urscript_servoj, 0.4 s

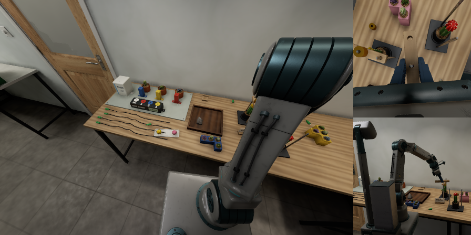R joints -7 16 -37 110 -12 41 56, 481 -274 223, 10 -40 -91, -97 -25 0, 23. Torso joints 525. Base. Camera 0 159 682, 64 8 -77, 12 -99 0
servoj([-0.1192, 0.2846, -0.6508, 1.9131, -0.2173, 0.7209, 0.9788])
rq_move(201)
set_torso([0.525])
set_base([0.000, 0.000, 0.0000])

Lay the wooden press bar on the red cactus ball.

servoj([0.0493, 0.3873, -0.6936, 1.7684, -0.1208, 0.7928, 0.9548])
rq_move(212)
set_base([0.000, 0.000, -0.0004])
